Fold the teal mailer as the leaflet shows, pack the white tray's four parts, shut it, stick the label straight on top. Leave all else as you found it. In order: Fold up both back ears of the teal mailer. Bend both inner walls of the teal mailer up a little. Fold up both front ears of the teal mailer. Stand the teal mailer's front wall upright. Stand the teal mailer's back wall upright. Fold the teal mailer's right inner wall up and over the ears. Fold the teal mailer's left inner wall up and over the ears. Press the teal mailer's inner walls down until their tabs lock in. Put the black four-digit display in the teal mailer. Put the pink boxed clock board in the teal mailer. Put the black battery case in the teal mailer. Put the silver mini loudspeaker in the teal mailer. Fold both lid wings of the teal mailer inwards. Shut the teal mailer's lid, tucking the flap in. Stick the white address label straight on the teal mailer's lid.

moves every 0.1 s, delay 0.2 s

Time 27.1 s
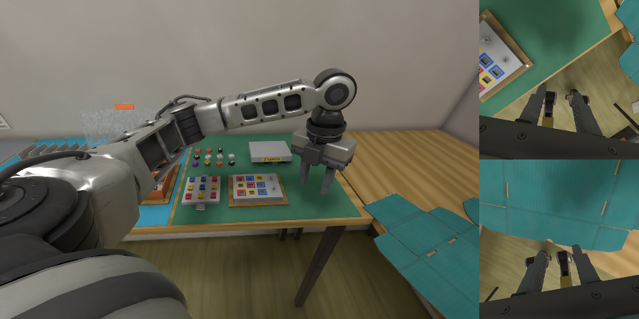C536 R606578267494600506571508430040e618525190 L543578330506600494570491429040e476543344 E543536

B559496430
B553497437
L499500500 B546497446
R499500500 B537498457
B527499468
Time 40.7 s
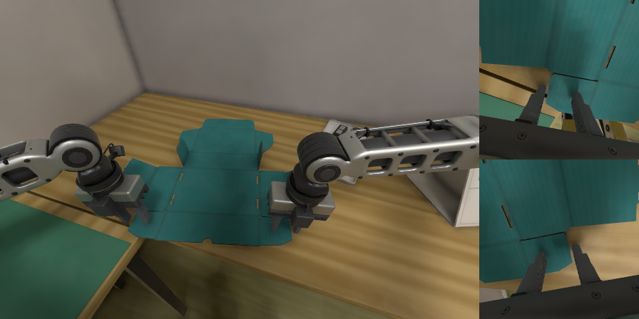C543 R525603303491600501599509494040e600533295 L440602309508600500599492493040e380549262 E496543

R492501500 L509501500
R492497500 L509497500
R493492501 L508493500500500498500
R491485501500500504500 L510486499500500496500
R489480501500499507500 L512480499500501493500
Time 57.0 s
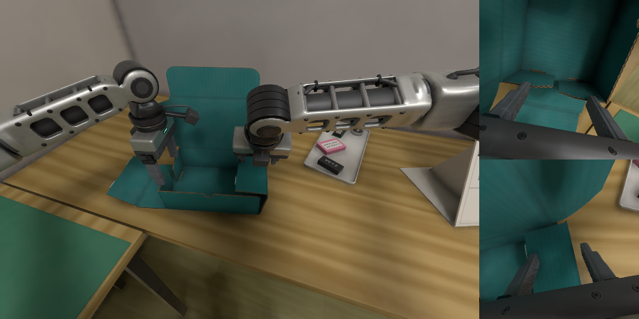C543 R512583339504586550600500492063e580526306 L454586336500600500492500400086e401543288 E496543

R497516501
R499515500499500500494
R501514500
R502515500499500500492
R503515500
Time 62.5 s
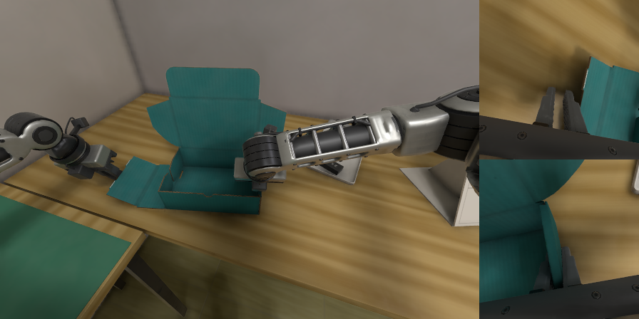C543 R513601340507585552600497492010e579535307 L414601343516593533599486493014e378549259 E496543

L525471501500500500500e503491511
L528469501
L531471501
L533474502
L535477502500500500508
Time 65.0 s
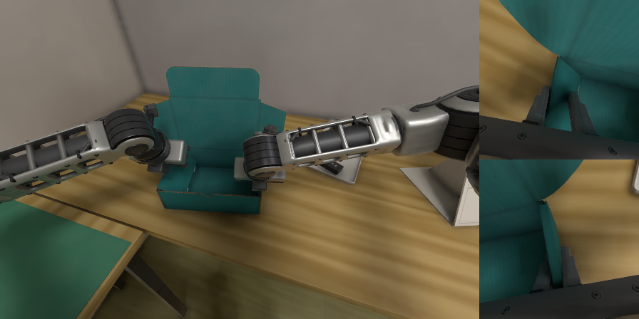C543 R513601340507585552600497492010e579535307 L458591344504584554600500493029e393553279 E496543

L496525501
L495527501497500502500
L495521501
L495512502
hold
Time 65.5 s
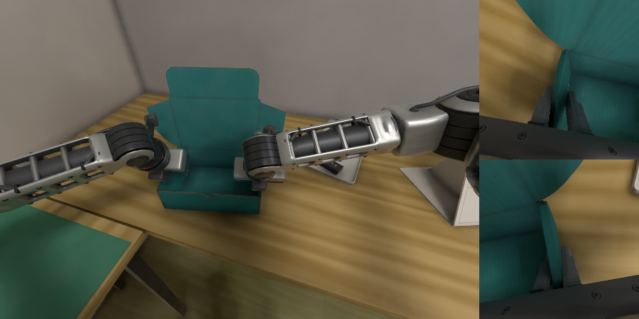C543 R513601340506585552600497492010e578535307 L457597344504584554600501492021e393555277 E496543

hold
hold
R499502502500500500500 L500502502500500500500
hold
hold
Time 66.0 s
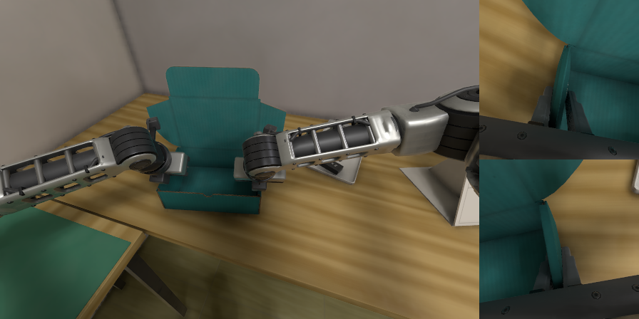C543 R513601339506585551600498492010e579535307 L456598344504584554600501492021e393556277 E496543

L499501500
hold
L498506500499500501490
L496514501498500503490
L496519500498500504491
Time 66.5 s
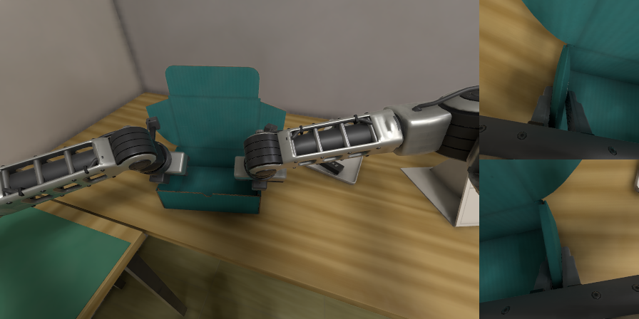C543 R513601339505586550600499492009e579535306 L457598343504584554600501492020e393555276 E496543

L497522500
L498524500
L499524500
hold
L500523499497500503497
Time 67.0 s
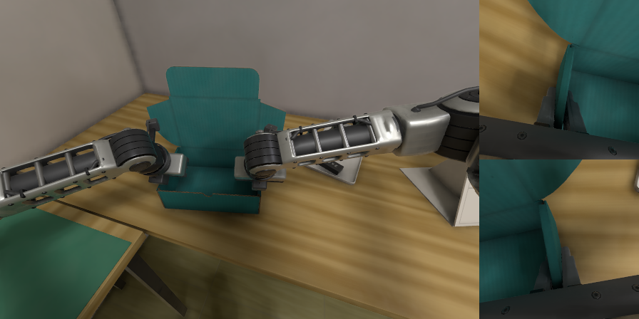C543 R513601340505586550600499492009e579535307 L455599344503584555600502492012e393556277 E496543

L500523500497500503500
hold
hold
L501523500
L501523500
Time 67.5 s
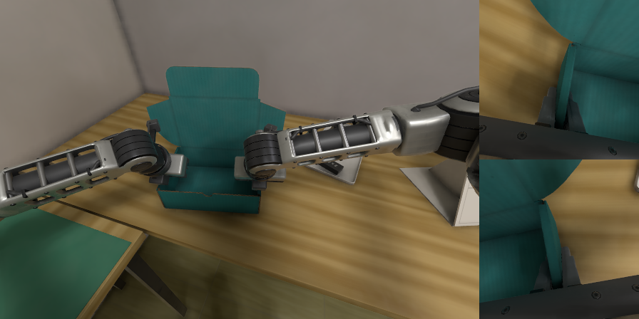C543 R513601340505586551600499492009e579535307 L455600344502584554600503492011e393556277 E496543

hold
hold
L501522500
L501521500
L501519500
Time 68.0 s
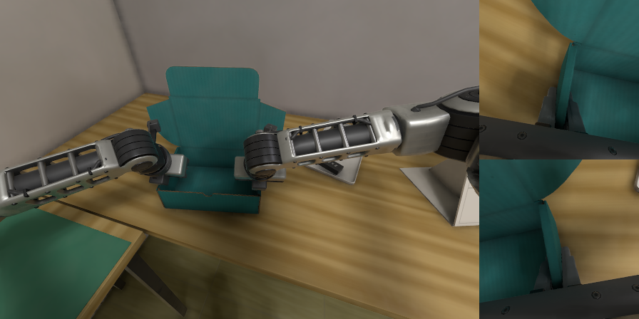C543 R513601340505586551600499492009e579535307 L455600344501584553600503493010e393556277 E496543

hold
hold
hold
L501520500
hold
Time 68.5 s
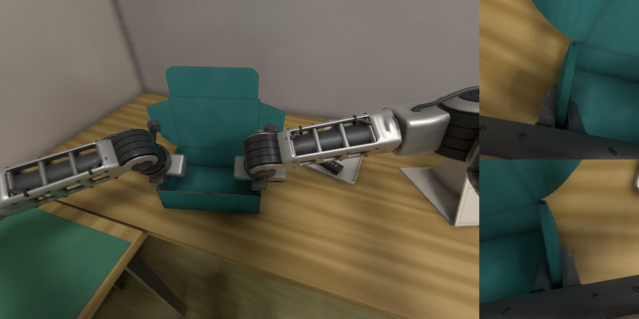C543 R513601340505586551600499492009e579535307 L455600344501585553600503493010e393556277 E496543

hold
R501502502501500498497 L501520500499500502497
R501503502501500497500 L501520500499500503500
R501504502501500496500
L501521500500500504500
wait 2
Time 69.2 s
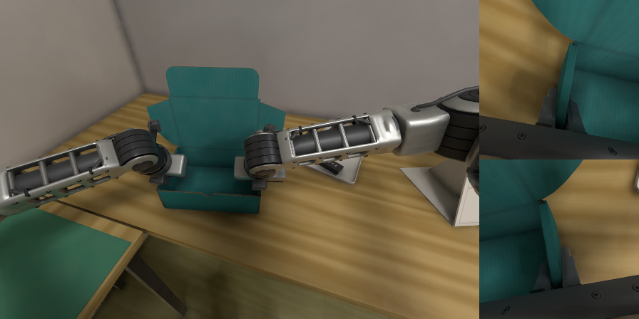C543 R513601340505586551600498493009e579535307 L455600344501585553600504493010e393556277 E496543

R501504502501501496508 L501520500500500504507
R501504502501501495500
L500519501500500505500
R500505502501500496500
R500505502
hold
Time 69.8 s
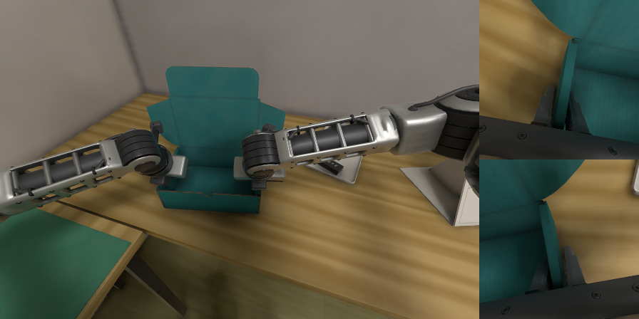C543 R513601340508586551600495492017e578535307 L455601344498586551599507491017e394556278 E496543

hold
R500506502501501499495 L502514502502499500500
R500507502502501500500 L502512502502499499500
R501509502 L502510502502499499500
R501512501502501500500 L501508502502499499500
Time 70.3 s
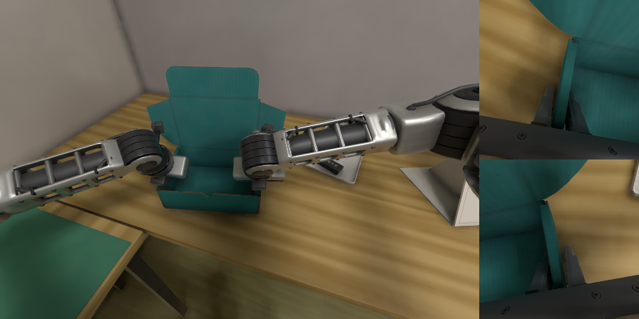C543 R513601340509585551600494493012e578535307 L455602344499586551599507491017e394556278 E496543

R501514501 L501508502502499498500
R501516501501501499504 L501508502502499498500
R502516501501501497500
R502516501501501496500
R502516501501501496500
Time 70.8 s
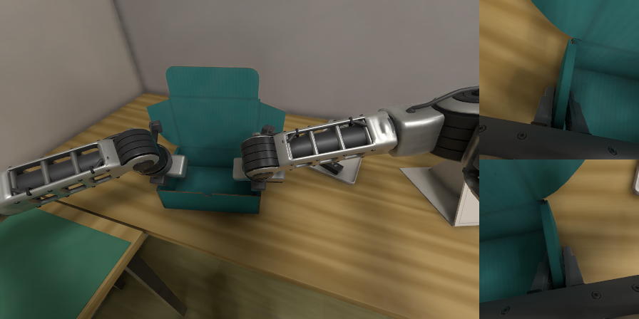C543 R513601340508585552600495492017e577536307 L455601344502586552600503492017e393557277 E496543

R502516502502501496500
hold
hold
hold
R499510503503501501495 L500508502501499500495
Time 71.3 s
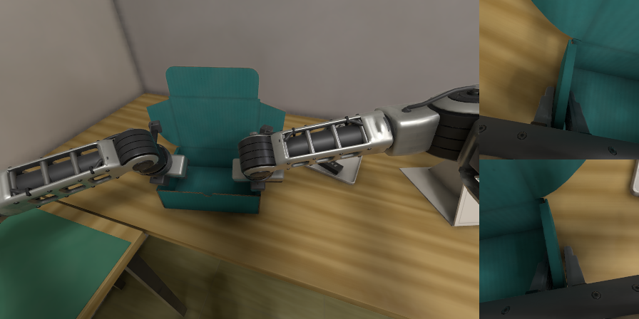C543 R513602340511586551599492492017e576536307 L455601344502586552600503492017e393557278 E496543

R498505504503501504500 L499507503501499499500
R498502504504501504495 L499505503501499498495
R499500504504501503496 L499502503501500497496
R499499504 L500501503
R499498503502500500497 L500500502502500499497
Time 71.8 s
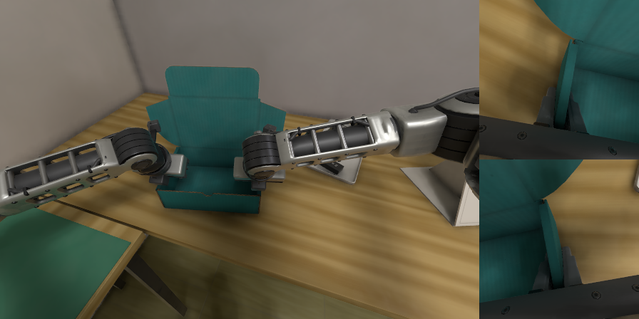C543 R512601340505586551600499491010e579536306 L455601344503586551600500493009e393556276 E496543

R499493502e498493501 L500495501502500500500
R500489501 L501491501
R500492500 L501492500
R499497500501500500500
hold
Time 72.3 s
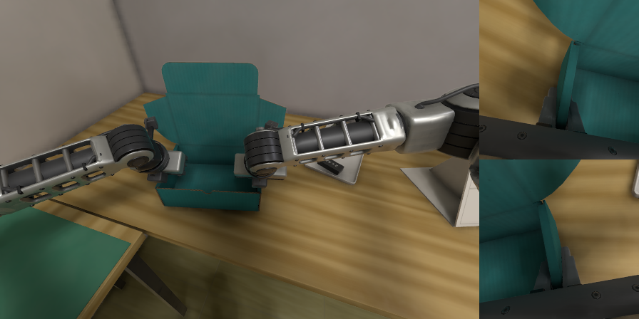C543 R513598340505585553600499492009e580534306 L455598344504585552600500493009e392556276 E496543

hold
B501500500
B510500500
B525500500
B539500500
B544500500
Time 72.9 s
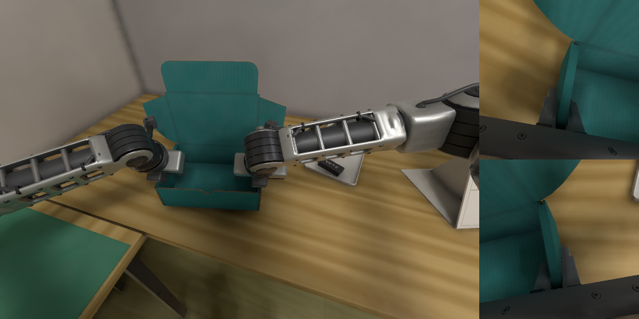C543 R512598340505584553600499492009e579534305 L455598344504585553600500493009e392556275 E496543

B539500500
B524500500
hold
R500499498
hold
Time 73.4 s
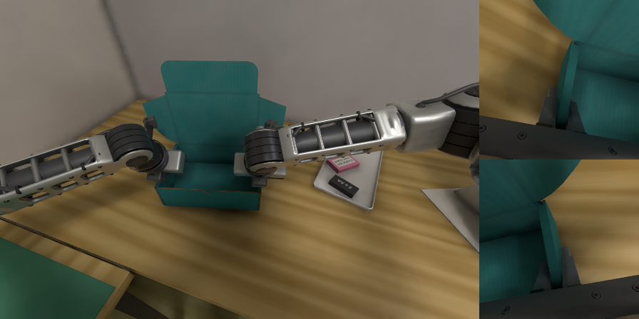C543 R512598340505585553600499492009e579534305 L455599344504585552600500493009e392555275 E496543

hold
hold
hold
R502501503500498500500 L502500501500499500500
R504502507500496501500 L505501503500498500500
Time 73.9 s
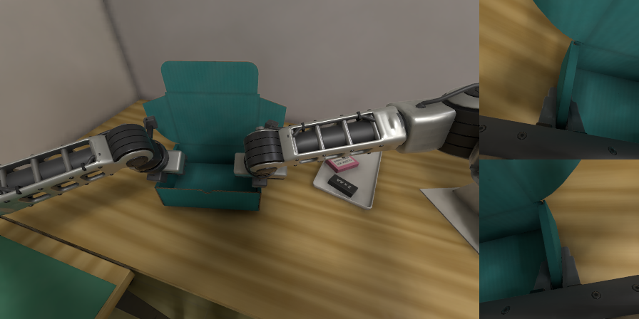C543 R512598340505585553600499492009e580534306 L455598344504585553600500493009e392556276 E496543

R508502513500495501500 L509502506500496500500
R511503519500493500500 L512502508500494500500
R512503523500493500500 L513503509500493500500
R511502522500493500500 L512503509500493500500
R508502517500495500500 L510502507500495500500
